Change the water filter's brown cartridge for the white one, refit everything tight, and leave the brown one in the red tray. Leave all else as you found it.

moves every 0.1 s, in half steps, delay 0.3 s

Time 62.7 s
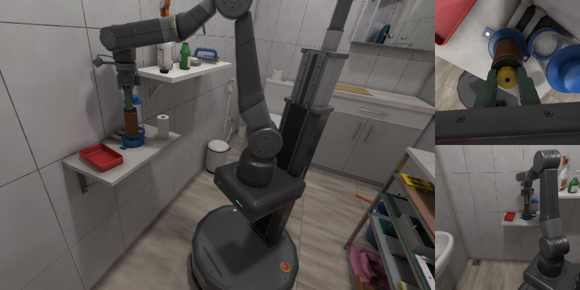C529 R424572435500600500474500597025e508479416

R503498499500396500500
R503498499500388500500
R503498499500388500500
R503498499500386500500
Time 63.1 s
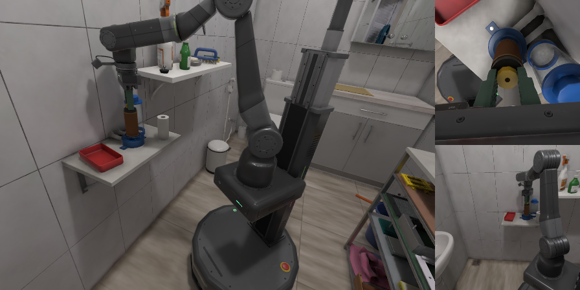C529 R424572435500600500440500580025e508479416

R503498499500386500500
R503498499500386500500
R503498499500386500500
R503498499500386500500
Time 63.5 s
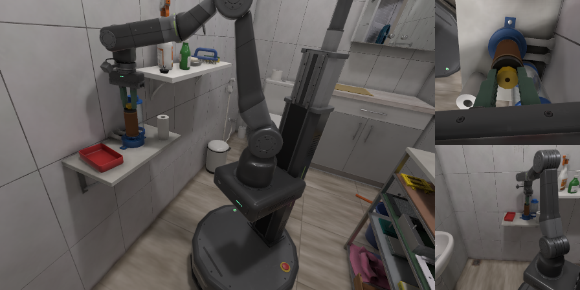C529 R424572435500600500400500509025e508479416

R503498499500388500500
R503498499500388500500
R503498499500386500500
R503498499500386500500
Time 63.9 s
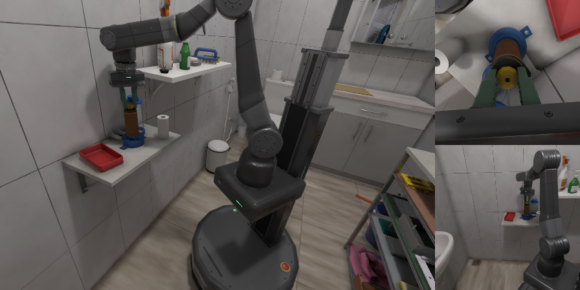C529 R424572435500600500427500432025e508479416

R503498499500386500500
R503498499500386500500
R503496499500386500500
R503496499500386500500
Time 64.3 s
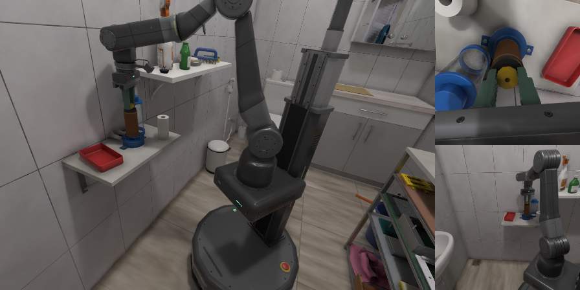C529 R424572435500600500501500400025e508479416

R503496499500386500500
R503496499500388500500
R503496499500388500500
R503496499500386500500
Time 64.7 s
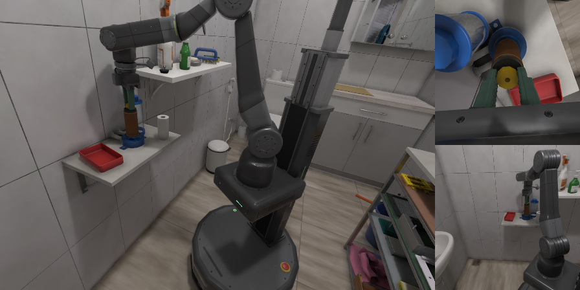C529 R424572435500600500575500434025e508479416

R503496499500388500500
R503496499500404500500
R503496499500426500514
R503496499500458500500
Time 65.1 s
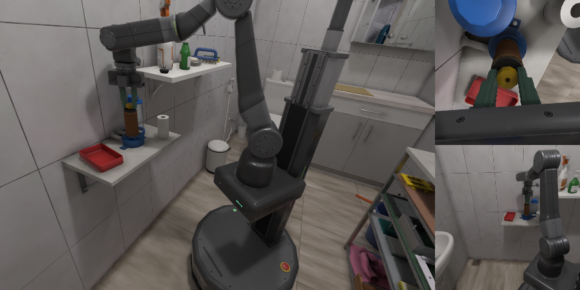C529 R424572435500600500599500511025e508479416

hold
R503498499500498500500
hold
hold
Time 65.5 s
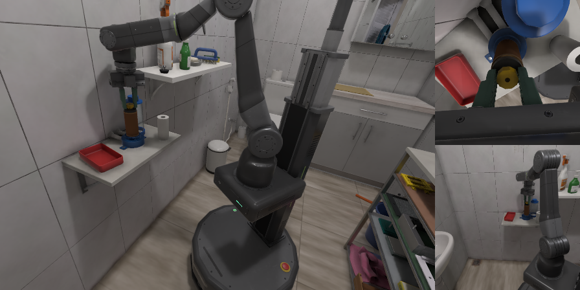C529 R424572435500600500579500561038e508479416

R503500499500528500500
R503500499500560500500
R503500499500586500500
R503498499500604500500
R503498499500612500500
